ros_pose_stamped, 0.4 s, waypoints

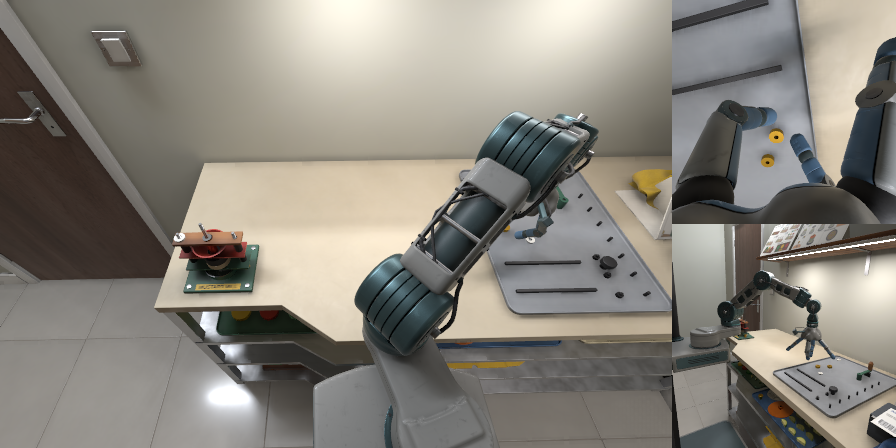R 505 -322 76, -1 0 -100, 86 52 -1, 32, tips 0 -26 157, 124 0 138, 0 25 158, -124 0 138. Base. Head -3 52. Camera 15 159 734, 62 -3 -78, -5 -100 0
pose: {position: {x: 0.5051, y: -0.3222, z: 0.0762}, orientation: {x: -0.492, y: -0.871, z: 0.001, w: 0.004}}
gripper: {position: 0.0317}
thumb: {thumb_x: 0.0000, thumb_y: -0.0255, thumb_z: 0.1573}
index: {index_x: 0.1238, index_y: 0.0000, index_z: 0.1383}
middle: {middle_x: 0.0000, middle_y: 0.0252, middle_z: 0.1577}
ring: {ring_x: -0.1240, ring_y: 0.0000, ring_z: 0.1380}
base: {forward: 0.0000, left: 0.0000, turn_left: 0.000}
head: {pan: -0.050, tilt: 0.899}

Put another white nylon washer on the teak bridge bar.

pose: {position: {x: 0.5095, y: -0.4001, z: 0.0561}, orientation: {x: -0.500, y: -0.866, z: 0.002, w: 0.000}}
thumb: {thumb_x: 0.0000, thumb_y: -0.0256, thumb_z: 0.1573}
index: {index_x: 0.1239, index_y: 0.0000, index_z: 0.1380}
middle: {middle_x: 0.0000, middle_y: 0.0253, middle_z: 0.1577}
ring: {ring_x: -0.1242, ring_y: 0.0000, ring_z: 0.1376}
head: {pan: -0.049, tilt: 0.900}
